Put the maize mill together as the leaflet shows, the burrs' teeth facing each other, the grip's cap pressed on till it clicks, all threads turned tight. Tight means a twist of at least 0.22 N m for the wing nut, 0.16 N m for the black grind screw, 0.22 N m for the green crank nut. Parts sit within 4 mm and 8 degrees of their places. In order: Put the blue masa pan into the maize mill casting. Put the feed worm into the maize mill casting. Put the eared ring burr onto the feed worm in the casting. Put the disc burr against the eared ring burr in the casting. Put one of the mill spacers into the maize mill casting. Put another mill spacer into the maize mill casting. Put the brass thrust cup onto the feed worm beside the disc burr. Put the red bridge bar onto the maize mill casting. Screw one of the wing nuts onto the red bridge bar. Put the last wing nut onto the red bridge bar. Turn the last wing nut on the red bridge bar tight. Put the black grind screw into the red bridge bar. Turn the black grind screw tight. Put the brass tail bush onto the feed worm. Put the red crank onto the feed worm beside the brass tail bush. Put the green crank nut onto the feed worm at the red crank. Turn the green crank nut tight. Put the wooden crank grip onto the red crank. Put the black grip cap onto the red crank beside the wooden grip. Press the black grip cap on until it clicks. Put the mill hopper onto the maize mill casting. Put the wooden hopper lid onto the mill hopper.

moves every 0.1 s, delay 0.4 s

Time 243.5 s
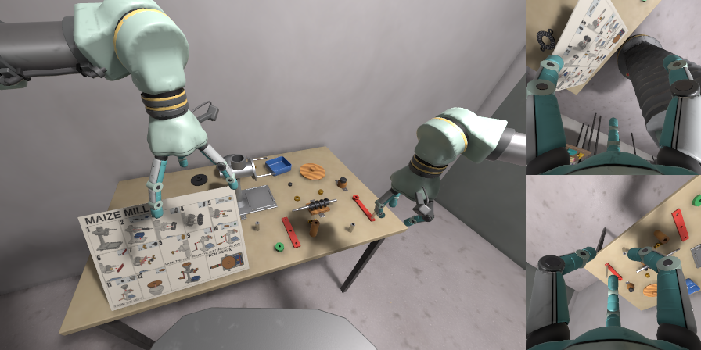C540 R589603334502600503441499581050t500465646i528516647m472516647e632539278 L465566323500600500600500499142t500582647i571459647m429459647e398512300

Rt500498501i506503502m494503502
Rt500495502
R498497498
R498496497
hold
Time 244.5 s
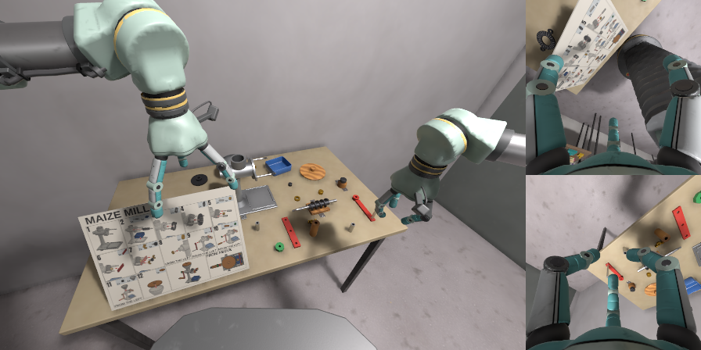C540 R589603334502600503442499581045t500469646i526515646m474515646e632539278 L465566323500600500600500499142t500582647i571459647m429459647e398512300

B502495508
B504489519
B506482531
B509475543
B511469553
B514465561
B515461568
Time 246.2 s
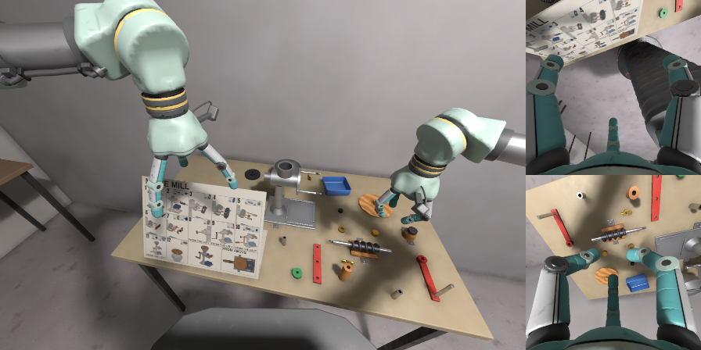C540 R589603335502600503442499581045t500469646i526515646m474515646e632539278 L465566323500600500600500499142t500582647i571459647m429459647e398512300

R498498498 B509477541
B506483529
B503490517
hold
hold
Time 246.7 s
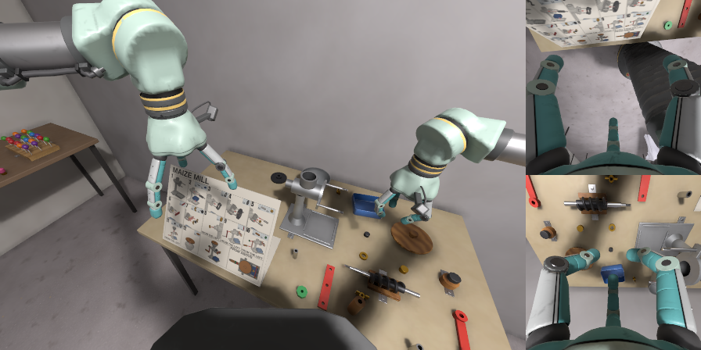C540 R588603334502600503442499581045t500469646i526515646m474515646e631539278 L464566323500600500600500499142t500582647i571459647m429459647e397512299

hold
hold
hold
hold
hold
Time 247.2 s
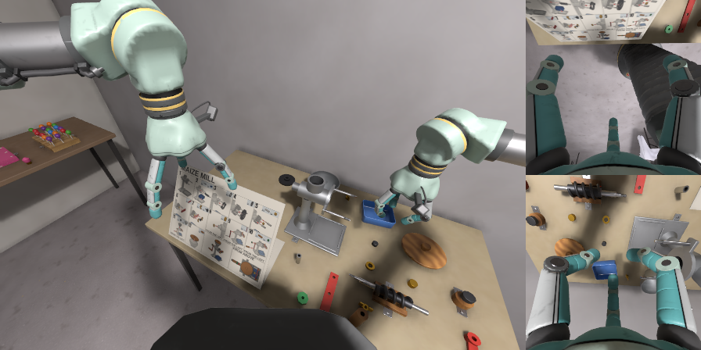C540 R588603334502600503442499581045t500469646i526515646m474515646e631539278 L464566323500600500600500499142t500582647i571459647m429459647e397512299

hold
hold
R503505504500504500500
R509514511501509500500
R516525519501515500500
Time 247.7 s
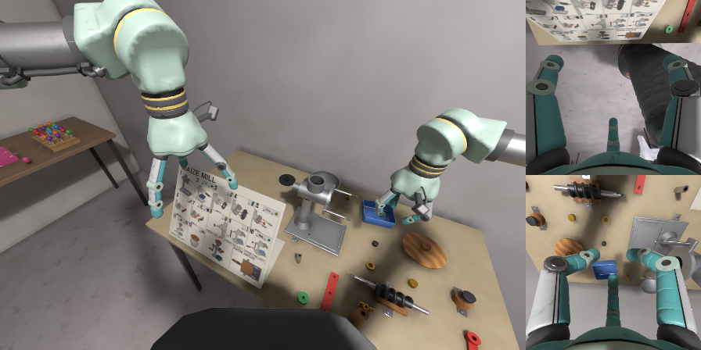C540 R589603335502600503442499581045t500469646i526515646m474515646e632539278 L465566323500600500600500499142t500582647i571459647m429459647e398512300

R520532525501519500500
R523535528501521500500
R523536529502522500500
R523536529502522500500
R523536529502522500500e491536516 Le500501501
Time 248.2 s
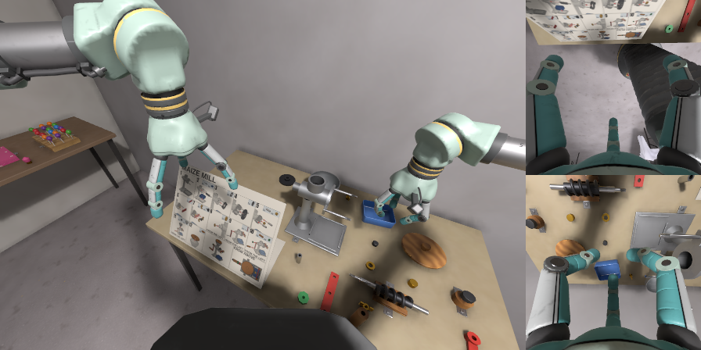C540 R591607338502600503449498586045t500469646i526515646m474515646e632541279 L465566323500600500600500499142t500582647i571459647m429459647e399512300

R523536529502522500500e489547515
R524537529502522500500e487556513
R524537529502522500500e482555515
R524537528502522501500e478550517
R524537528502522501500e473544519
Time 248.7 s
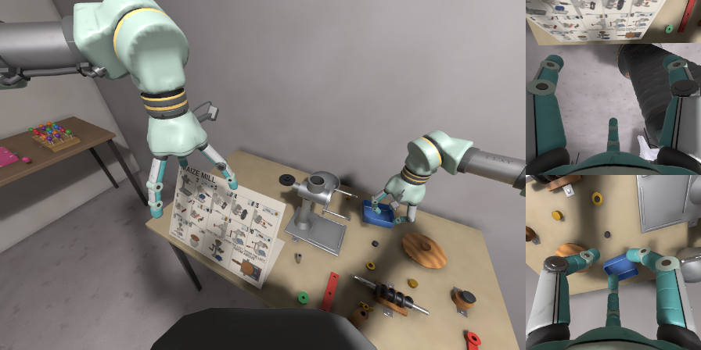C540 R601623350502600504478497598045t500469646i526515646m474515646e629550285 L465566323500600500600500499142t500582647i571459647m429459647e398512300

R523536527502521500500e469537521
R519530523502518500500
R513522517502514500500
R507511510
R503504504501504499500
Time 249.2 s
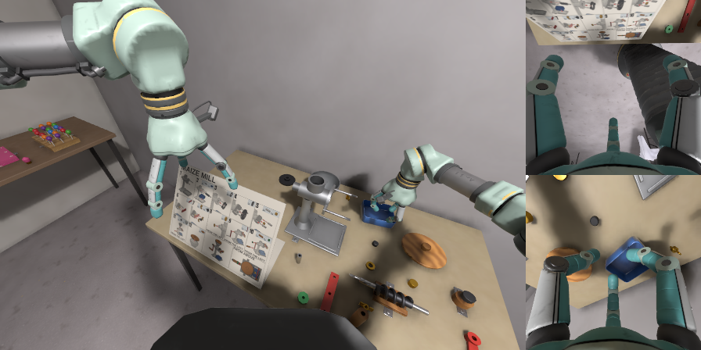C540 R612639363502600505511495599045t500469646i526515646m474515646e622572291 L465566323500600500600500499142t500582647i571459647m429459647e398511299

R500499500
hold
hold
hold
hold
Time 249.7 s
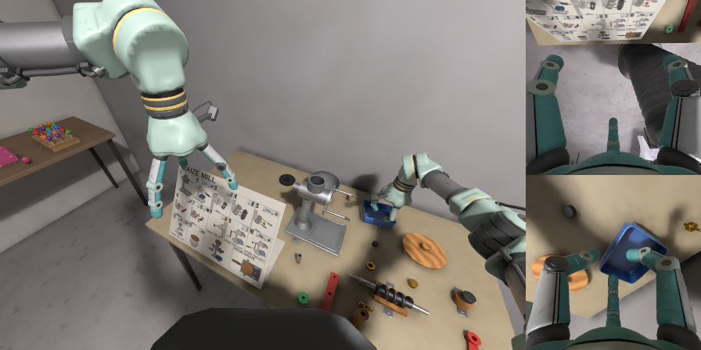C540 R618649370503600506530494595045t500469646i526515646m474515646e614579296 L465566323500600500600500499142t500582647i571459647m429459647e398511299

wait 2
R499510499
R500523500500501500500
R500533500500502501500
R500533501
R500527500
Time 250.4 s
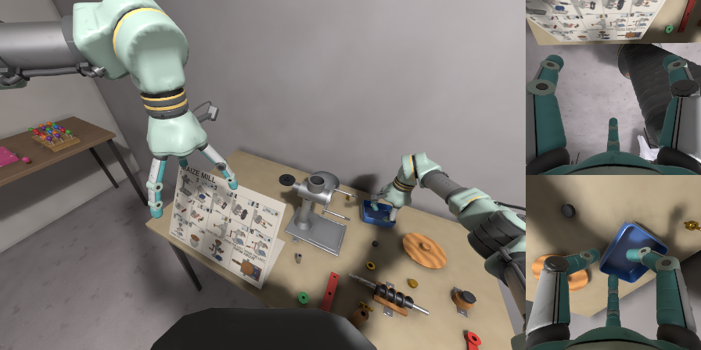C540 R618649371504600506530493595045t500469646i526515646m474515646e614579297 L465566323500600500600500499142t500582647i571459647m429459647e398512299

R499519500
R499510498
hold
R499499498
hold
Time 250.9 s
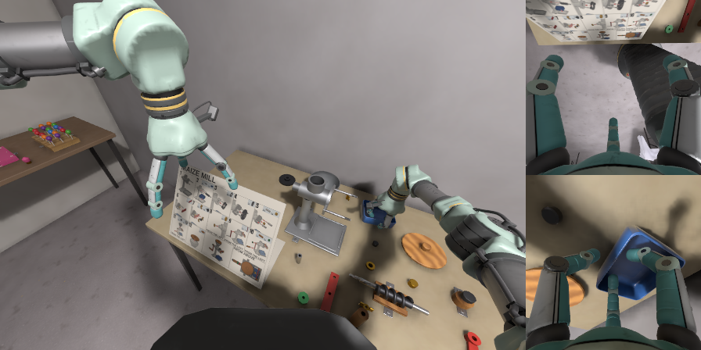C540 R619662371503600506532494595045t500469646i526515646m474515646e608585299 L465566323500600500600500499142t500582647i571459647m429459647e398511299

hold
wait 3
R499497498
hold
R499497498
hold
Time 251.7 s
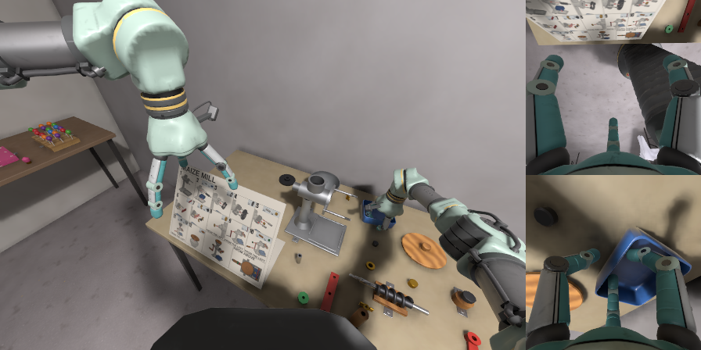C540 R619664371503600506532493595045t500469646i526515646m474515646e606586300 L465566323500600500600500499142t500582647i571459647m429459647e398511299

hold
Rt500505500i496498500m504498500
hold
Ri496498500m504498500
Rt500505500i496498500m504498500
Ri496498500m504498500
Rt500504500i496498500m504498500
Rt500505500i496498500m504498500
Ri496498500m504498500
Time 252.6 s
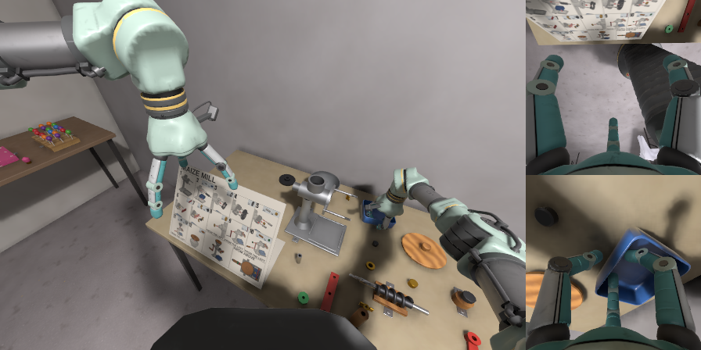C540 R619664372503600506532493595037t500474646i523513646m477513646e606586300 L465566323500600500600500499142t500582647i571459647m429459647e398512299

Rt500505500i496498500m504498500
Rt500505500i496498500m504498500
Ri496497500m504497500
Rt500505500i496497500m504497500
Rt500505500i496497500m504497500
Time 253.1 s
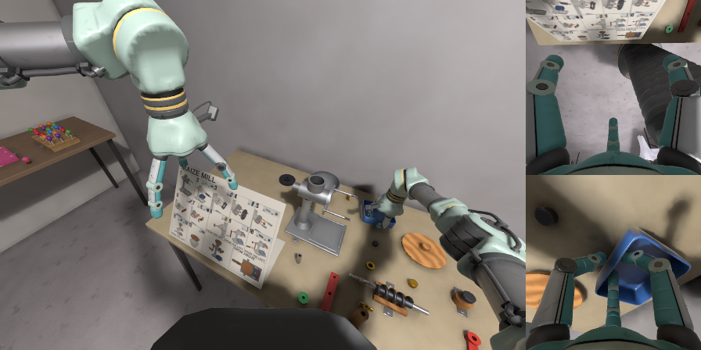C540 R619664372503600506532493595024t500481646i518510647m482510647e606586300 L465566323500600500600500499142t500582647i571459647m429459647e398512299

Rt500503500i495498500m505498500
Rt500498500i495498500m505498500
Ri495497500m505497500
Rt500498500i495497500m505497500
Ri495497500m505497500
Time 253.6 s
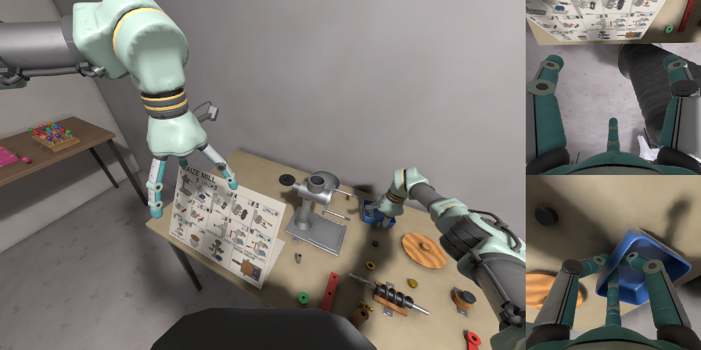C540 R619664371503600506532493595011t500487647i512507647m488507647e606586300 L465566323500600500600500499142t500582647i571459647m429459647e398512299

Rt500509497i490494494m510494494
Rt500517491i481489485m519489485
Rt500523487i474485477m526485477
hold
Ri475486479m525486479
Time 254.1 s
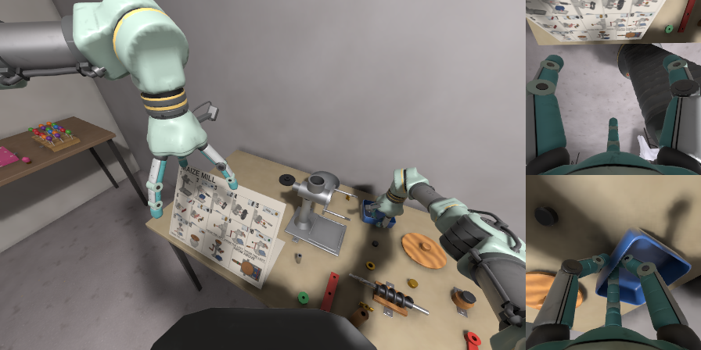C540 R619664372503600506532493595004t500486647i507504648m493504648e606586300 L465566323500600500600500499142t500582647i571459647m429459647e398512299

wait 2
R498485497
R497472496501499500500
R496461491501494500500
R494461486500488500500
R491471482500483501500
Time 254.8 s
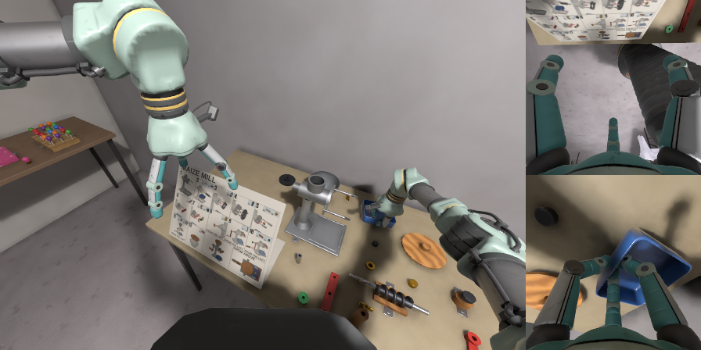C540 R618664371503600506532494595000t500490646i505503646m495503646e606586300 L465566323500600500600500499142t500582647i571459647m429459647e398511299

R490483481500479502500
R489492480500478502500
R489495480500477502500
R489495480501477502500
R490495480501477502500
